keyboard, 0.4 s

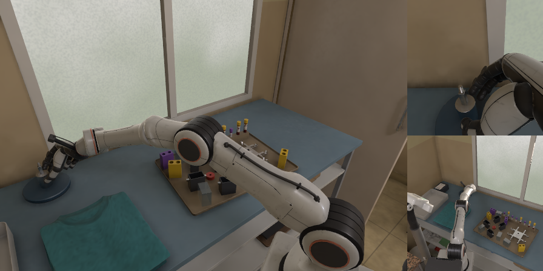R -577 641 766, -60 75 -28, -44 -2 90, 48, tips 22 34 175, 33 103 177, 9 103 177, -14 58 92, -30 56 83. Base. Camera 709, 1 52 85, 100 -1 0

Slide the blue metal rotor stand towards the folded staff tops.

> a9 f11 s4 z12 thumb 0 -2 0 middle -1 -1 0
